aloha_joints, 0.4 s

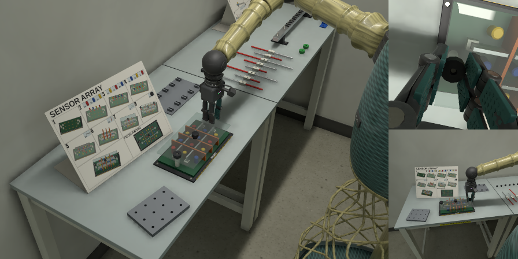R joints 99 51 68 116 88 74 91, 660 -211 81, 0 0 -100, 47 88 1, 25. Torso joints 706. Camera 549 1049 1058, 11 -76 -64, -99 -15 1
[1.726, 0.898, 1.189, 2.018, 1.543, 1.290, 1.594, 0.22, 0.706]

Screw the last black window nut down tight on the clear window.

[1.729, 0.902, 1.197, 2.018, 1.552, 1.299, 2.424, 0.00, 0.701]
